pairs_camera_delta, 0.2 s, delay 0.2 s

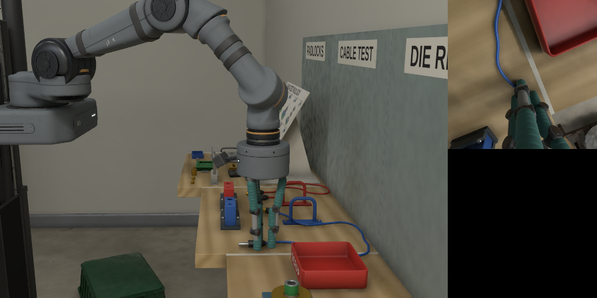R 77 182 954, 1 98 21, 34 19 -92, 19. Camera 1252, 0 -98 -21

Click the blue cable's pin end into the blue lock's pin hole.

position x=+0 y=-7 z=+0 rotation rx=-1.0 ry=+0.6 rz=-0.6 grip=-19
